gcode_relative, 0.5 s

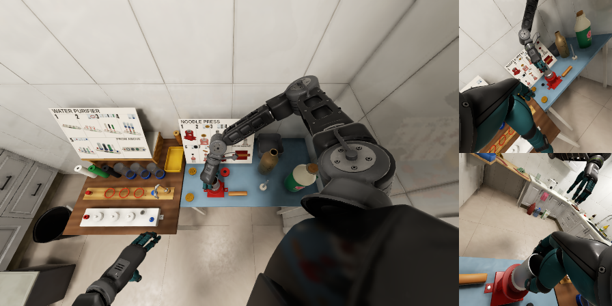R 371 -202 179, -1 0 -100, -1 100 0, 42, tips 15 17 124, 25 74 125, 7 74 126, -10 42 57. L 385 147 312, 1 0 -100, -24 97 0, 96, tips 15 12 123, 21 -106 124, 4 -106 125, -13 -107 122. Base. Head -60 63. Camera 191 -55 918, 23 -39 -89, -87 -50 0

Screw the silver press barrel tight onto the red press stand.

T1 G91 G1 X0.2 Y-0.1 Z-0.3 A0.0 B-0.1 C-33.5 S27.5
